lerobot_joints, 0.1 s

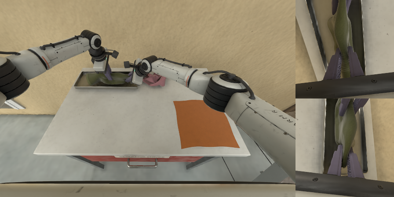R joints 73 -3 -89 40 83 -35 -48, 679 125 848, 44 53 -73, 89 -14 43, 12. L joints 82 24 -90 50 80 -70 -62, 679 230 866, 25 0 -97, -97 0 -25, 17. Torso joints 370. Base. Head 0 52. Camera 146 0 1331, 62 0 -79, 0 -100 0
{"right_j1.pos": 72.6, "right_j2.pos": -3.4, "right_j3.pos": -88.8, "right_j4.pos": 40.2, "right_j5.pos": 83.4, "right_j6.pos": -35.4, "right_j7.pos": -48.4, "right_grip.pos": 10, "left_j1.pos": 82.3, "left_j2.pos": 23.6, "left_j3.pos": -90.2, "left_j4.pos": 50.4, "left_j5.pos": 79.6, "left_j6.pos": -70.0, "left_j7.pos": -61.6, "left_grip.pos": 13, "t1.pos": 369.5, "forward.pos": 0.0, "left.pos": 0.0, "turn_left.pos": 0.0, "pan.pos": 0.1, "tilt.pos": 51.9}

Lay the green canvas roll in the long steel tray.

{"right_j1.pos": 71.7, "right_j2.pos": -4.3, "right_j3.pos": -88.5, "right_j4.pos": 37.9, "right_j5.pos": 83.1, "right_j6.pos": -33.9, "right_j7.pos": -50.0, "right_grip.pos": 5, "left_j1.pos": 81.6, "left_j2.pos": 22.7, "left_j3.pos": -90.0, "left_j4.pos": 48.6, "left_j5.pos": 79.0, "left_j6.pos": -68.5, "left_j7.pos": -61.8, "left_grip.pos": 8, "t1.pos": 369.6, "forward.pos": -0.2, "left.pos": 0.0, "turn_left.pos": 0.0, "pan.pos": 0.1, "tilt.pos": 52.1}
